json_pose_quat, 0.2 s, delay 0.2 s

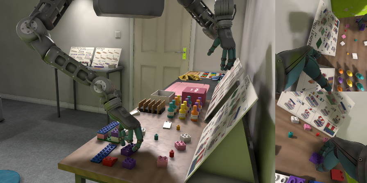R 423 -133 29, 1 0 -100, 81 59 1, 37, tips 15 21 125, 23 72 125, 6 73 125, -10 40 66. L 302 305 308, -46 0 -89, -89 0 46, 96, tips 15 12 123, 21 -106 124, 4 -106 125, -13 -107 122. Base. Camera 1121 -364 390, -91 34 -22, 34 94 2
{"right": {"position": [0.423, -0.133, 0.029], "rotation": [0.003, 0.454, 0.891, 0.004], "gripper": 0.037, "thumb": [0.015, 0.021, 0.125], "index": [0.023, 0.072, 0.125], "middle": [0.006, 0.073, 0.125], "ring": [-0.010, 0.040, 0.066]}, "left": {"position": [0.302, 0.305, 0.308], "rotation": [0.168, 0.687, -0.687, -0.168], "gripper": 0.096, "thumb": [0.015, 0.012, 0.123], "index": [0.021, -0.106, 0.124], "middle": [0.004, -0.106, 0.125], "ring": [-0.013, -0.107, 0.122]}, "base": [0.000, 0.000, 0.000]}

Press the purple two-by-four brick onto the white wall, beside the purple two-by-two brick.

{"right": {"position": [0.424, -0.134, 0.022], "rotation": [0.004, 0.453, 0.891, 0.004], "gripper": 0.014, "thumb": [0.015, 0.030, 0.123], "index": [0.023, 0.063, 0.125], "middle": [0.006, 0.065, 0.125]}}
